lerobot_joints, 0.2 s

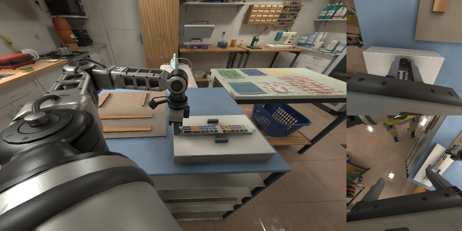R joints 158 17 -105 85 -26 104 -113, 279 -42 443, 0 0 -100, 0 100 0, 110. L joints 86 79 -88 127 88 -89 1, 333 306 78, 0 0 -100, 75 67 0, 25. Torso joints 454. Base. Head 48 39. Camera 97 64 428, 52 58 -63, 74 -67 0
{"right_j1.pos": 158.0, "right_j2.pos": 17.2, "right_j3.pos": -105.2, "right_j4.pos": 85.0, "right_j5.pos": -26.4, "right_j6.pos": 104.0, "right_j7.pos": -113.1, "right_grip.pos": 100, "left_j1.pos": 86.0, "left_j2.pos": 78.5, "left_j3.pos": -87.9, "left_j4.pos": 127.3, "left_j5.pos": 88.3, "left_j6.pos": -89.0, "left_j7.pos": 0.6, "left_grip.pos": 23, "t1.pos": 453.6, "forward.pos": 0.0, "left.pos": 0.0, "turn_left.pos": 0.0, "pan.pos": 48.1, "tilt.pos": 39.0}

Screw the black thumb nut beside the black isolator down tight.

{"right_j1.pos": 158.1, "right_j2.pos": 17.2, "right_j3.pos": -105.2, "right_j4.pos": 85.1, "right_j5.pos": -26.4, "right_j6.pos": 104.0, "right_j7.pos": -113.0, "right_grip.pos": 100, "left_j1.pos": 84.9, "left_j2.pos": 78.5, "left_j3.pos": -86.8, "left_j4.pos": 126.9, "left_j5.pos": 88.2, "left_j6.pos": -89.2, "left_j7.pos": -24.8, "left_grip.pos": 36, "t1.pos": 453.7, "forward.pos": -0.1, "left.pos": 0.1, "turn_left.pos": 0.0, "pan.pos": 48.1, "tilt.pos": 38.9}
